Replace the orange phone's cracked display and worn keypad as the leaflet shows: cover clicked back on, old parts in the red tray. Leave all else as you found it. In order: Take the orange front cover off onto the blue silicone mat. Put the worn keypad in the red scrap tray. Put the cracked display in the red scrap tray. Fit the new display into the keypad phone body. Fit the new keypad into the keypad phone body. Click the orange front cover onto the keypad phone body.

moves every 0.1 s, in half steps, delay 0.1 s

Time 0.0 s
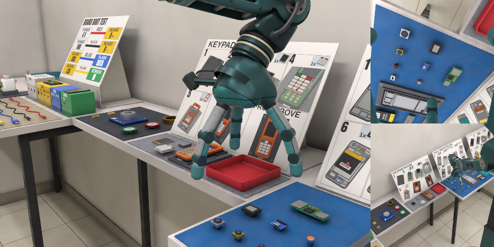C515 R523550388500600500586500551148t500416653i573542653m427542653e479468380

hold
R504500504502494498500t500506500i495497500m505497500
R513500507506486494500t500512500i490494500m510494500
R517502511507478489500t500511500i490494500m510494500
R517502513507472487500t500509500i491495500m509495500
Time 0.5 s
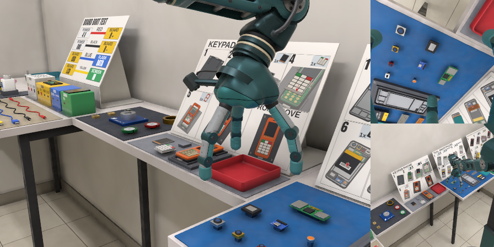C515 R525550390504600503581495559130t500426653i564537653m436537653e478471380

R515502513507468487500t500506500i491495500m509495500
R511502511507466489500t500505500i491495500m509495500
R505502510505466490500t500505500i491495500m509495500
R499502508503466492500t500507500i491495500m509495500
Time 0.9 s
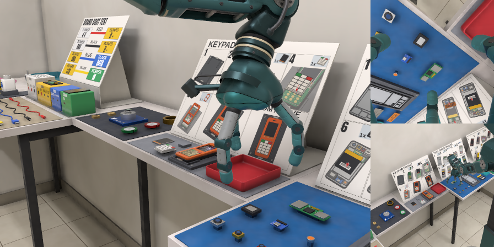C515 R528550392510599510564486576110t500434653i554531653m446531653e472477380

R494502504501464492500t500508500i491495500m510495500
R490502501500464494500t500508500i492495500m508495500
R482504497500464494500t500508500i496498500m504498500
R476502496498464496500t500508500i497498500m503498500
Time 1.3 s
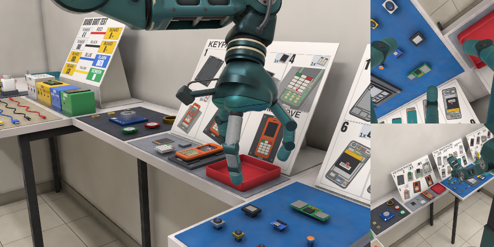C515 R526551393512598514541483590090t500443653i544526653m456526653e465484379

R471502492496466498500t500498500i499499500m501499500
R467502488494466498500t500506499i486492497m514492497
R461504483492466499500t500502500i499499500m501500500
R456504481492466501500t500504500
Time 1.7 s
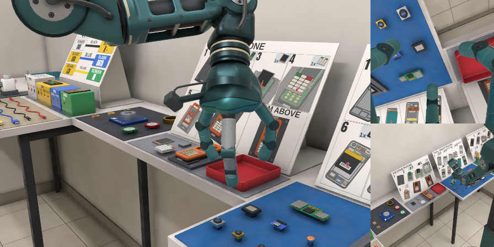C515 R519551390509599512517486598074t500449652i537521652m463521652e455491376

R450502476490466503500t500502500
R444502470488466505500
R439502466486468507500
R437504465486470507500
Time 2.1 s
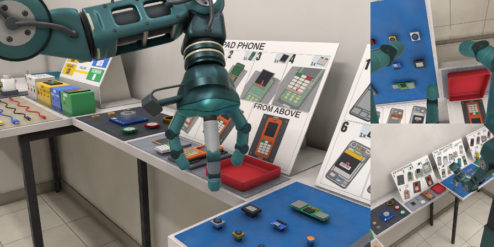C515 R509552385505600507496493600081t500450652i542524653m458524653e446496374

R446504470488476507500
R462502479492484505500
R481500487496492502500
hold
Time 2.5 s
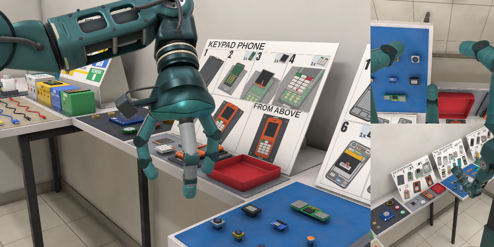C515 R499552379501600500480500598081t500451652i542524653m458524653e436501370

hold
hold
B503500504
R498500500 B509500516
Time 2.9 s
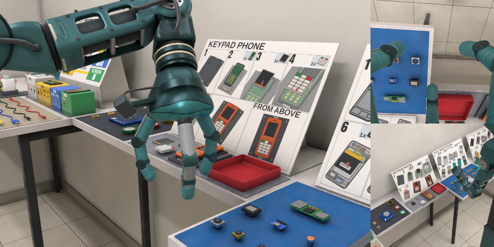C515 R499552379500600500480500598081t500450652i542524653m458524653e435501370

B519501532
R502502506 B528501547
B535502559
B540502568
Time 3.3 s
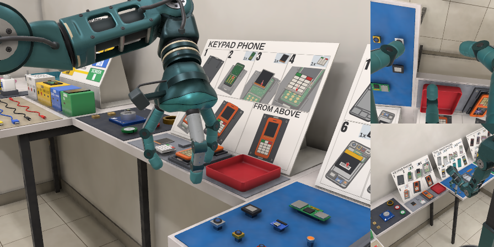C515 R503552398500600501468500595081t500450652i542524653m458524653e441501381

B543503573
B544503574
R496498500500498500500 B542503571
R498500500 B538502563
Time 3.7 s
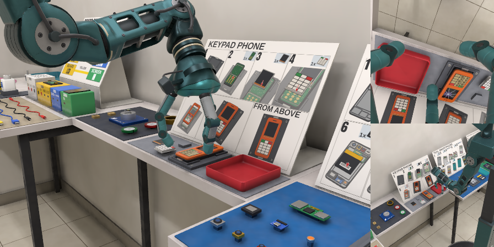C515 R505552431500600500448500585081t500451652i542524653m458524653e448501400

B532502554
B524501541
B516501526
R498496494500502500500
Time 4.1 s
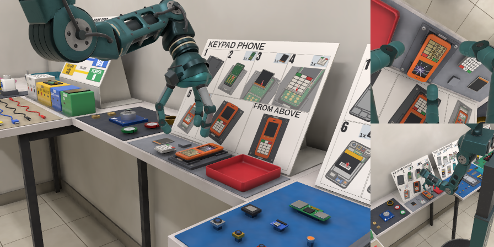C515 R502553451500600500437500578081t500451652i542524653m458524653e450501413

R499496492
hold
hold
hold
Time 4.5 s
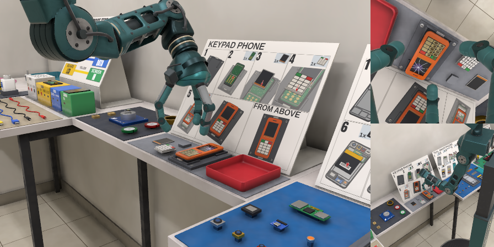C515 R502552449500600500438500578081t500451652i542524653m458524653e450501413

hold
hold
hold
hold
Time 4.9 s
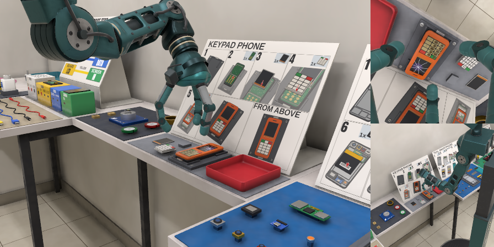C515 R502552450500600500438500578081t500451652i542524653m458524653e450501413

R502508506
R509520515
R516536529
R521548537
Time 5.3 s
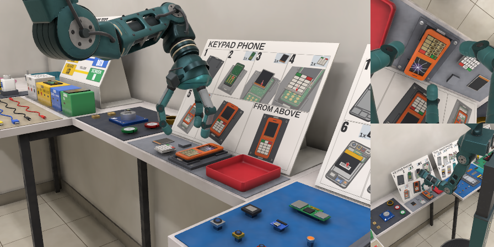C515 R504555452500600500438500578081t500451652i542524653m458524653e451501414

R516548531
R511540519
R507532510
R502528502
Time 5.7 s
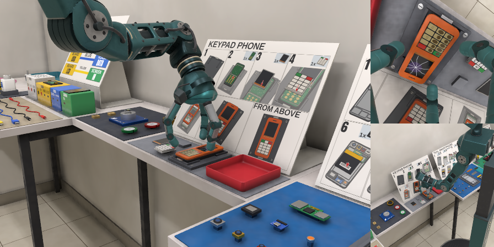C515 R507565458500600500438500578081t500451652i542524653m458524653e455498421

R500522500
R500516500
hold
R500502500
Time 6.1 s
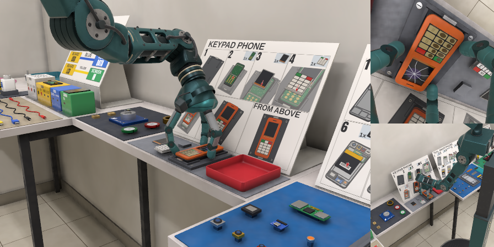C515 R507569458500600500438500578081t500451652i542524653m458524653e456497421

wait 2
Rt500506500i495497500m505497500
Rt500511500i490494500m510494500
Rt500512500i489494500m511494500
Rt500512500i489494500m507496500
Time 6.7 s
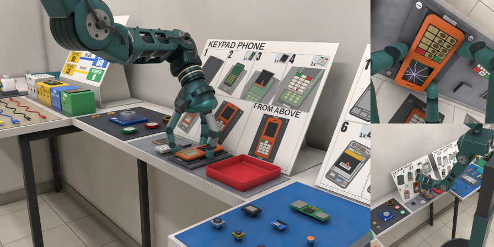C515 R507569458500600500438500578070t500457653i538522653m463522653e456497421

Rt500502499i498499499m502499499
Rt500507498i493496497m507496497
Rt500512496i485491495m515491495
Rt500519495i477487492m523487492
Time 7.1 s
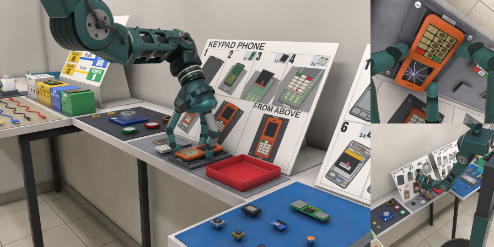C515 R507569458500600500438500578068t500457653i537521653m464521653e456497421

hold
Rt500520495i480488493m520488493
R504496494t500520495i482489494m518489494
R504492494i483489494m517489494
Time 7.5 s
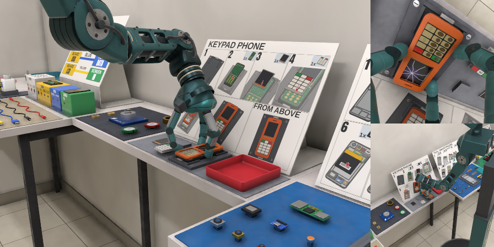C515 R506569458500600500438500578064t500456653i534519652m467519652e456497421

R504482494
R504472494i484489494m516489494
R502470496i489492496m511492496
R500478500i491491496m507493497
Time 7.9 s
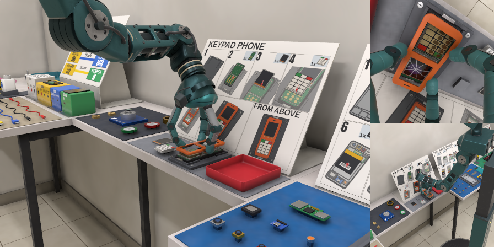C515 R507564457500600500438500578056t500455653i529517651m473515650e455498420

R500486502i491491497m506493498
Ri492490497m505492498
Ri492489497m505491498
Ri492488496m505491497
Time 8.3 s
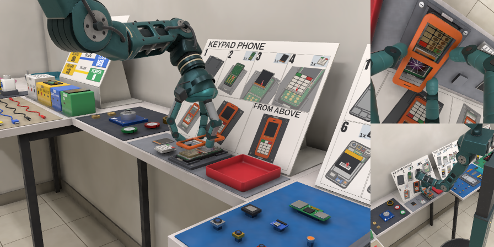C515 R507562458500600500438500578056t500456653i529517651m473516651e455498420

Ri492488496m505490497
R507500491i493487496m504490497
R517500481i493487496m503490498
R531498462i494486496m502490498
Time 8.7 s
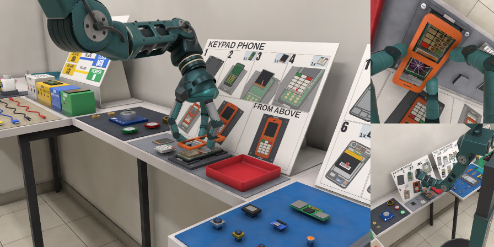C515 R508562456500600500438500578056t500456653i529517651m474515650e455498420

R546496442i494486496m501490498
R557496428498500500500i494486496m501490498
R562496419i494485496m500490499
R564496417i494485496m499490499
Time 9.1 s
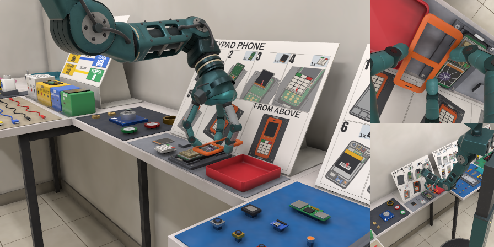C515 R518562444499600499438500578055t500457652i530517651m475515650e457499415

R564496419i494485496m498490499
R566496419498498498500i494485496m498490499
R566496419i494485496m498490499
R564496419i494485496m498490499
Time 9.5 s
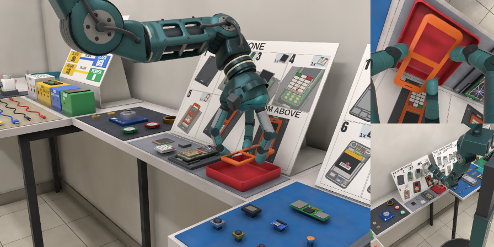C515 R533561425499600499437500578055t500457652i530517651m474515650e464498409

R562496421498500498500t500520494i494485496m498490499
R551508434i494485496m498490499
R539522453i494485496m498490499
R520540474i494485496m498490499
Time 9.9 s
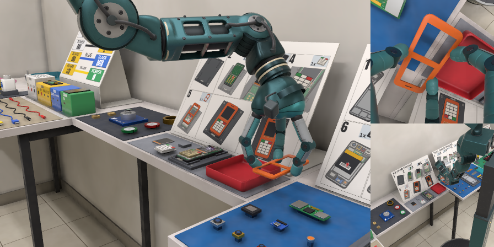C515 R544563411499600498437501578055t500457652i530517651m474515650e471495406

R507546491i493485496m498490499
R500540500i493485496m498490499
R500526502i493485496m498490499
Ri493485496m498490499
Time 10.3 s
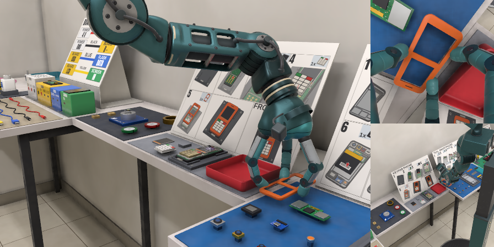C515 R545570410500600498437501578055t500457652i530517651m474515650e474494406

Ri493485496m498490499
Ri493485496m498490499
Ri493485496m498490499
Rt500515497i493492498m498493500
Rt500505499i498496499m499498500
Rt500499500i501500500
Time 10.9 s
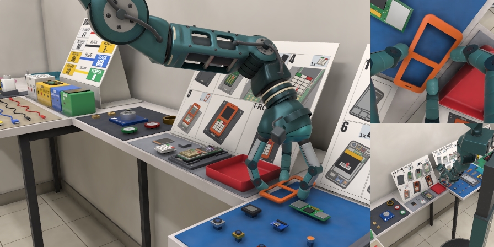C515 R545571410500600498437502578056t500456652i530518651m474515650e474494406

Rt500499500m499501500
Rt500499500i502501500m498501500
Rt500499500i502501500m497502500
Rt500497500i506504501m493504501
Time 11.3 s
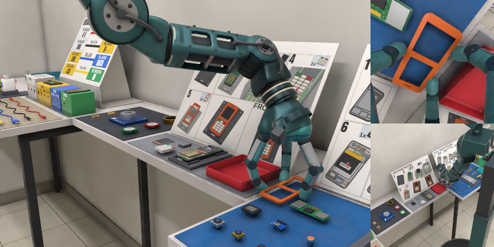C515 R545571410500600498437502578061t500453652i532519651m472516650e474494406

R500494500t500497500i509505501m487507502
R500486500t500497500i507504501m489506502
R500474500t500501500
R500466500t500503500
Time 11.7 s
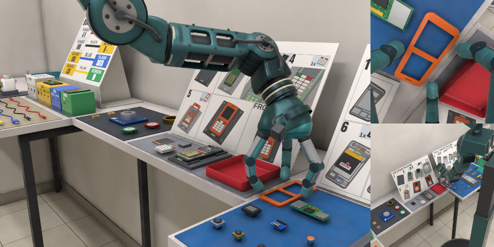C515 R545568410500600498437502578077t500450652i540523652m461522652e473494406

R500468500
R500480500
R500490500t500501500
hold
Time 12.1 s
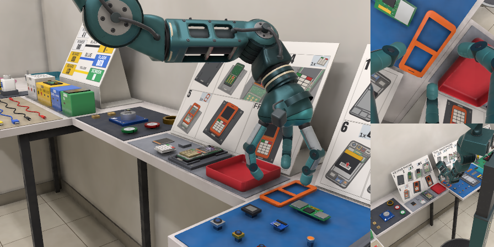C515 R545563410500600498437502578076t500453652i540523652m460523652e472495406

hold
hold
R491500509500498500500t500506500i495497500m505497500
R480498522500494500500t500511500i491495500m509495500
R461498539500486500500t500512500i490494500m510494500
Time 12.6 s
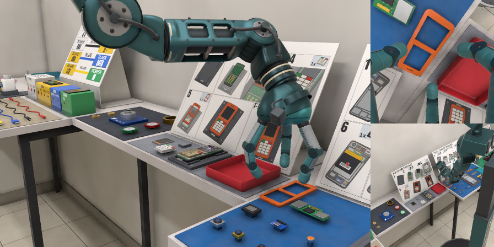C515 R544563411500600498436502577071t500456653i538522652m462522652e472495406

R446496556500480500500t500504499i494497499m506497499
R431494567500476502500t500515496i481489494m519489494
R425494574502474502500t500502500i498499500m502499500
R423494576502474500500t500511497i488493496m512493496
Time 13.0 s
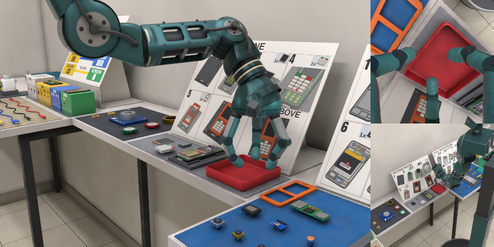C515 R532562423500600498426502567040t500470651i524514650m477514650e462499407

R423494576502474500500t500495502i507504503m493504503
R423494576502472502500
R425496576502472502500
R425496574502474502500
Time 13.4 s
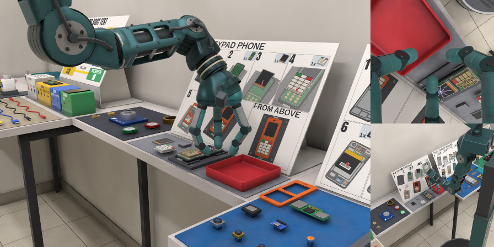C515 R514561441501600499413501549048t500467652i528516652m473516652e449502407

R431498569502478502500
R452514550502484502500
R474532526502490502500
R491532509
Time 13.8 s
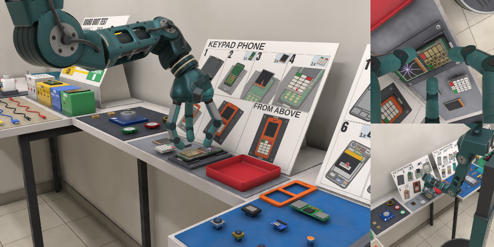C515 R504563451501600499408501538049t500467652i529517652m472516652e445503407

R498522502
R502510500
hold
hold
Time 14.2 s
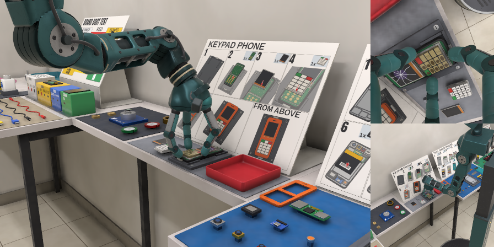C515 R503567451500600500407500537049t500467652i529517652m472516652e445503407

hold
Rt500505500i496498500m504498500
hold
Rt500505500i496498500m504498500
Rt500505500i496498500m504498500
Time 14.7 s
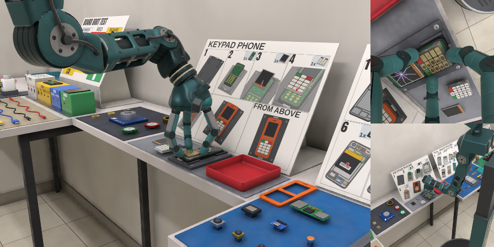C515 R503567451500600500407500537041t500472652i525515652m475515652e445503407

Rt500505500i496498500m504498500
Rt500499500i496498500m504498500
Rt500499500i496498500m499500500
Ri496498500
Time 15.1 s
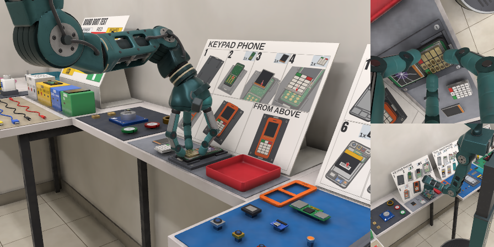C515 R503566451500600500407500537036t500472653i521512653m476514653e445503407

Rt500502499i499499499m503499499
Rt500506498i495497498m508496498
Ri496498498m507496498
Ri495497498m507496498
Rt500503499i495497498m507496497
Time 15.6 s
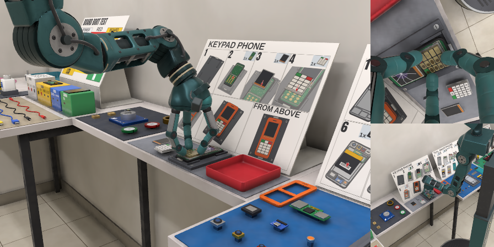C515 R503566452500600500407500537030t500476651i518511651m479512652e445503407

Rt500504499i495497498m508496497
R500500500t500505498i494496497m509495496
R500496500
R500492500t500504499i495497498m507496497
R500486500t500503499i497498499m506497498
R498482498
